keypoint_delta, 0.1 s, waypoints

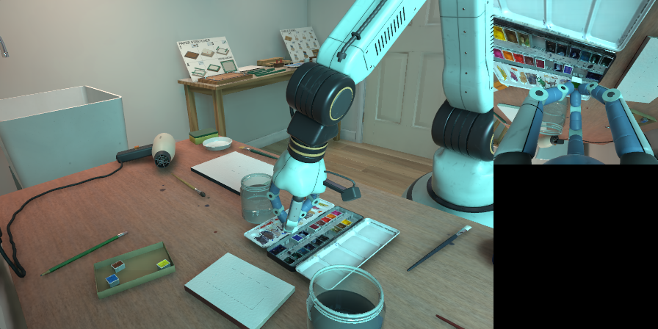R 53 349 542, -18 96 21, -90 -8 -42, 3, tips 0 -12 146, 9 8 146, -5 3 144. Base. Camera 409, -3 39 92, 100 7 0

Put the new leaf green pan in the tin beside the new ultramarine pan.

R499514499496500498504500502t500503499i497496498m500500500 B500500500
